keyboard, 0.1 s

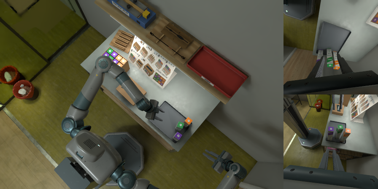R 351 1461 16, -44 82 37, 65 0 76, 16. L 67 1497 275, 48 87 -13, 27 0 96, 53. Base. Camera 1723, -5 96 28, 100 5 0

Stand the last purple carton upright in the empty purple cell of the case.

L> d16 f2 s18 e3
